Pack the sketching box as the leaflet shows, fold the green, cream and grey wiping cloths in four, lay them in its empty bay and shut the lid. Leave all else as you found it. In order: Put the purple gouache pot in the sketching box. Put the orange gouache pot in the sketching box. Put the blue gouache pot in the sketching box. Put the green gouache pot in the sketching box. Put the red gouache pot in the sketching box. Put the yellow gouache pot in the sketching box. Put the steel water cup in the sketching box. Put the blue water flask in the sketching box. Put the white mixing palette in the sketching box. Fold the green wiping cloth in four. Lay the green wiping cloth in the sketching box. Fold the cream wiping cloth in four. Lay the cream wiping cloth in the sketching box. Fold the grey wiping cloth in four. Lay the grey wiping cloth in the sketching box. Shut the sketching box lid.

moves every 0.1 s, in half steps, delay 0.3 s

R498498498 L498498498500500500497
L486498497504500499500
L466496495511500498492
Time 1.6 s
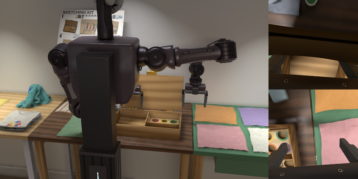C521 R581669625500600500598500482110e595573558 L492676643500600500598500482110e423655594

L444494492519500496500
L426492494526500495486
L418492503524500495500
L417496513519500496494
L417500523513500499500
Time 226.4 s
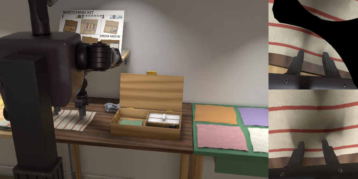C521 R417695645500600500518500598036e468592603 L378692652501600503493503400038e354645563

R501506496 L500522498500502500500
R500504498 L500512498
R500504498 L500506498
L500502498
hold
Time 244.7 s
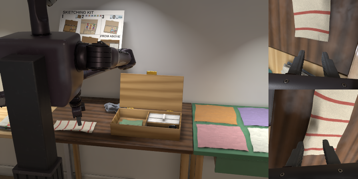C521 R419686612503596528477474594039e485592599 L370680618509589545484546413036e301624530

R490494518487470495500 L489494512
R488494516489470496503
R489492514493468496500 L498498498500500500500
R489492512495466497503
R489492512494466499500
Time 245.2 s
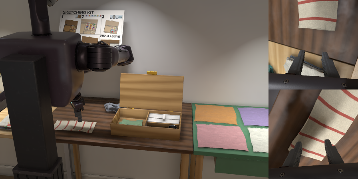C521 R416684618502599515451488586050e483588601 L364678623508590542484543411036e329635517

R491494512494468499504
R491494512494468499500 L502498498
R489494512496466497503 L502498498
R489494512496466497500e478482508
R492494511494468499500
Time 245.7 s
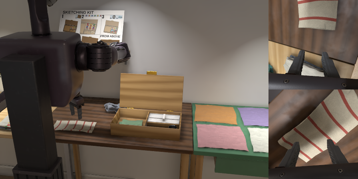C521 R413682622501600509426495567057e479585603 L363678623508591542484542411036e330635517

R491496512494468499500
R491498512494466499500
R489498512496468501500
R492498511496474501500
R494500509498478500500
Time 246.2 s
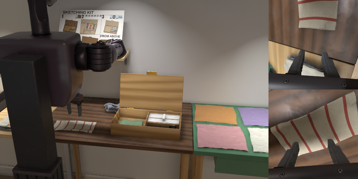C521 R410681626501600504408499540060e474581604 L364677623508590542484543411036e330635517

R497500505498484500500
R500498502498490500500
hold
hold
R500500498
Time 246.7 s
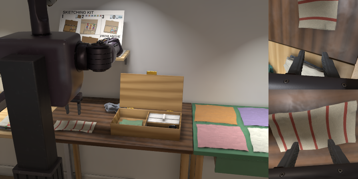C521 R407681629500600500402500519060e469579605 L363677623508591542484543411036e330635517

R501510496500498500500
R500522492
R498532489502496502500
R501542488502494502500
R502546490500494500500
R501546494
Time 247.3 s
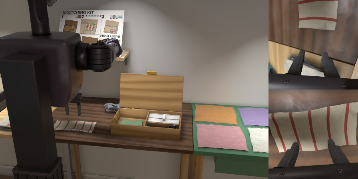C521 R407683629501600500402501517060e468581605 L364677623508590542484543411036e330635517

R501544496500498500500
R500542498
R500530498
R500516498
R502510498
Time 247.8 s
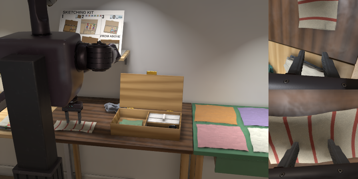C521 R407696627500600500401500513060e466588604 L364677623508591542484543411036e330635517

R503508496
hold
hold
R503510496500500500497
hold
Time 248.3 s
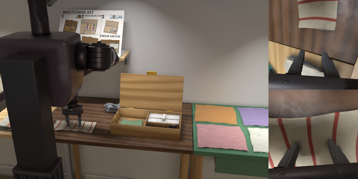C521 R407701627500600500401500513060e464591604 L364677623508590542484543411036e329635517

hold
hold
R502508498500500500497
hold
R503510496500500500496
hold
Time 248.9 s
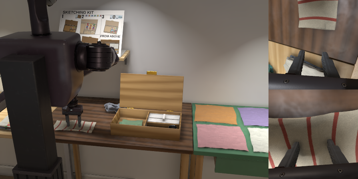C521 R407701627500600500401500513058e464591604 L364677623508590542484543411036e330635517

R505508497500500500495
hold
R505510497500500500494
hold
R503508496500500500494
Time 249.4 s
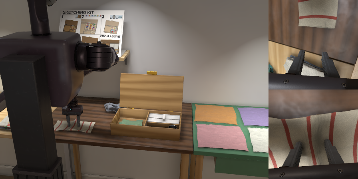C521 R407701627500600500401500513047e464591604 L364677623508590542484543411036e330635517

hold
R503510496500500500495
hold
R503508496500500500494
hold
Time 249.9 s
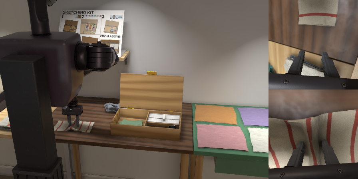C521 R407701627500600500401500513036e464591604 L364677623508590542484543411036e330635517

R505510497500500500495
hold
R505508497500500500494
hold
R503510496500500500494
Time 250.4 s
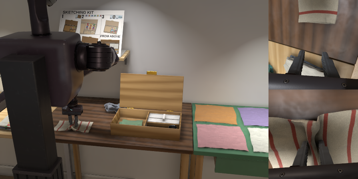C521 R407701627500600500401500513022e464591604 L364677623508590542484543411036e330635517

hold
R503510496500500500495
hold
R503510496500500500495
R503510496500500500495
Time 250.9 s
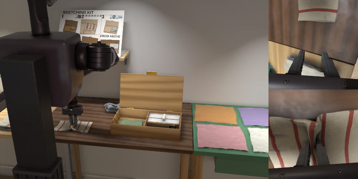C521 R407701627500600500401500513013e464591604 L364677623508590542484543411036e330635517

R503510496500500500495
R503510496500500500495
R503510496500500500495
hold
hold
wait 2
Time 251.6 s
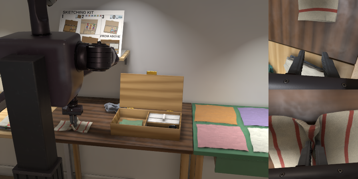C521 R407701627500600500401500513008e464591604 L364677623508590542484543411036e330635517

R503494496
R503476496
R502452498500502500500e509468508
R501436496502504500500
R503432496502506500500
R507432497502506498500
R506432499504508499500
R508434500504510501500
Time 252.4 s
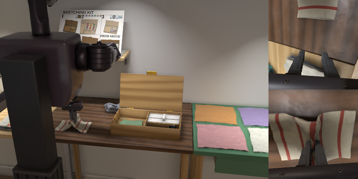C521 R407692627500600501401500514008e467585605 L364677623508591542484543411036e330635517

R515436499504514501500
R523438499504518501500
R531442500504520499500
R537446500504520499500e532456493
R545452499504522501500e537446489 Le508502502
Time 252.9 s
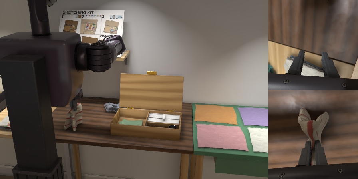C521 R409674628500600505403499523008e474575605 L363677623508591542484543411036e330635517

R551460501504524501500e544462485
R551472499505528503500e549482482
R551480499507530504500
R553484499507532504500e550490478
R557484500505532503500e542474476
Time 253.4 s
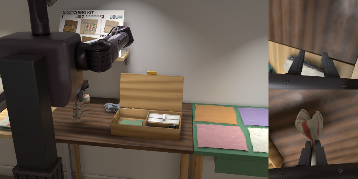C521 R420660628502600509410498543008e484564602 L363677623508591542484542411036e330635516

R560486498505532503500e545476473
R560488498507532504500e549490470
R562492499507532504500
R563492501507532504500
R563494501505532503500
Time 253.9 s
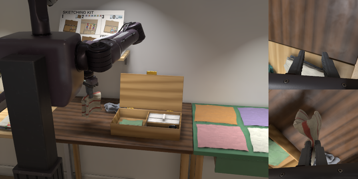C521 R433655628502599514425492565008e498559595 L364677623508590542484543411036e330635516

R563496501505532503500
R563498501507532504500
R564498499507530506500
R566500500505528507500
R566500500505528507500e539504451
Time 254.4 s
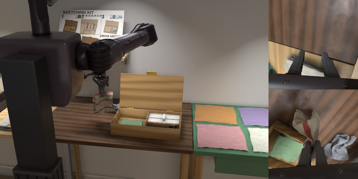C521 R452653629503598520452484586008e512560585 L364677623508591542484543411036e330635516

R566500500505530505500e535502452
R565500501505530505500e533510452
R565502503505530505500
R564504507505530507500
R559506510507530508500
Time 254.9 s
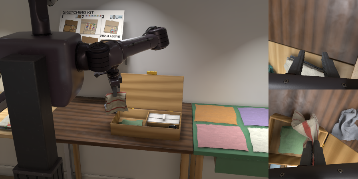C521 R471653630504597524479477595003e523561572 L364677623508591542484543411036e330635516

R554508517507528506500
R546520524505520503500
R541532529505514503500
R529538527504510501500
R516536522504508501500
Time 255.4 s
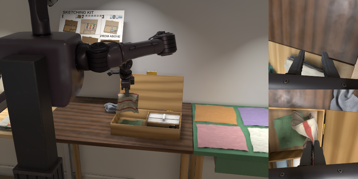C521 R488655633505596528508472596003e530565560 L364677623508590542484543411036e330635516

R505530515
R500524508502502500500
R499512504
hold
hold
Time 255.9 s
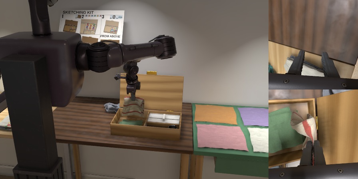C521 R495665640506595530517469594003e530569562 L364677623508591542484543411036e330635516

hold
hold
hold
R496498499
R494496499
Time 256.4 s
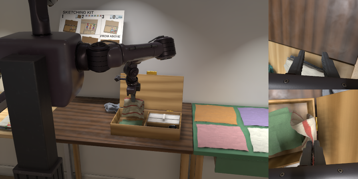C521 R495667640506595531517469593003e529570562 L364677623508590542484543411036e330635516

hold
R498498500
hold
hold
hold
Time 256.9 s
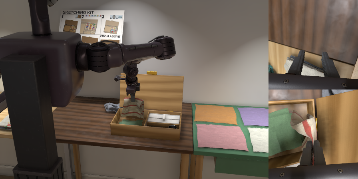C521 R495667640506595531517469593003e529570563 L364677623508591542484543411036e330635516

hold
hold
hold
hold
hold
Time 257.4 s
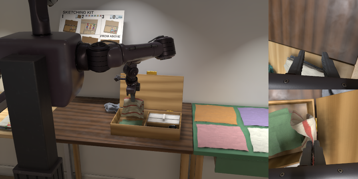C521 R495667640506595531517469593003e529570563 L364677623508590542484543411036e330635516

hold
R498506500
R500518502
R500528502
R498534498
R495530485502500500500
R494526472
R495522466504500499500
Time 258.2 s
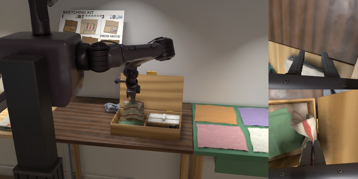C521 R495671641506595531517469593003e528572564 L364677623508591542484543411036e330635516

R493522468504500499500
R493520468504500499500
R493522468504500499500e507502487
R493522468504500499500
R492520470504500499500
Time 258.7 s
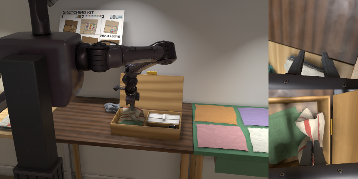C521 R493679634506594533517466593003e530575561 L364677623508590542484543411036e330635516

R493520468504500499500
R493520466504500499500
R493520468504500499500
R493522468504500501500
R493522468504500501500
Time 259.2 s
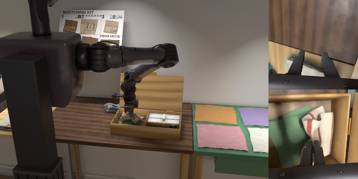C521 R492685625507593537517462591003e532577556 L364677623508591542484543411036e331635516

R493520468504500499500
R494518470504500499500e503518478
R494516472
R496510479502500500500
R497506485502500500500
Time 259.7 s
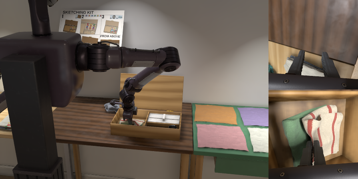C521 R490691617507591540516459590003e533580551 L364677623508591542484543411036e331635516

R496502491
hold
hold
hold
R499498496500500498519
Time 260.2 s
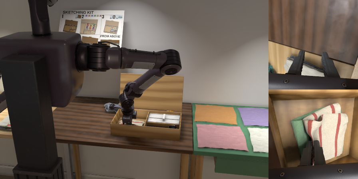C521 R490694613507591541517458589003e533582548 L364677623508591542484543411036e330635517

R497498493500500500500
R496500489496500501500
R497498487489500502500
R497496487483500503500
R497496487479500504500
R495492487476500505500
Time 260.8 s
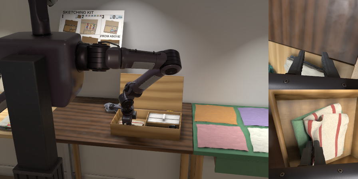C521 R489694611507592539516460590009e534582547 L364677623508590542484543411036e330635516

R497484487474500505500
R497472487479500502500
R496460489490500500492
R493450496500500500500
R493450505508500500500
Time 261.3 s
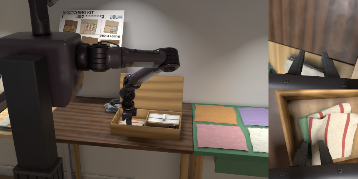C521 R489691608503598519518480596022e532580552 L364677623508591542484543411036e330635517

R493468505
R496490499502500498500
hold
hold
hold
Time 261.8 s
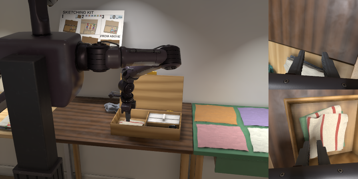C521 R487681608503598520518479596014e534577549 L364677623508590542484543411036e330635516

hold
hold
R499496504502508502497
R500492510501518504495
R499490516503526505500
R498488520505530505500
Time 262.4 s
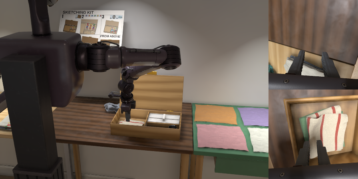C521 R487681608504598521518479596014e534577549 L364677623508590542484543411036e330635516

R498488518505532507500e498492512
R498490518505532507500e498494512
R498490520505532507500
R498492520505534507491
R498494520505534507500
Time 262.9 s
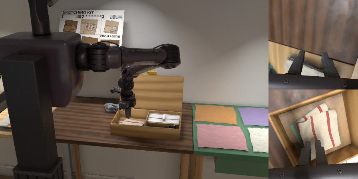C521 R487679613504597523544478587009e533577551 L364677623508591542484543411036e330635516

R496496520505532507500
R496498518504532509500
R496498518504532509500
R496500518504532509500
R496500518504532509500
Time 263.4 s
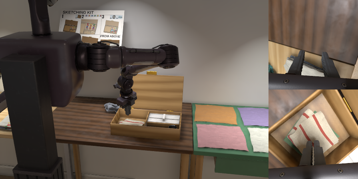C521 R487677619505596526571479567000e532577554 L364677623508591542484543411036e330635517

R494502517504532509500
R495504515502532509500
R494504517504534509500e492502519
R494504517504534509500
R496506520504532509500
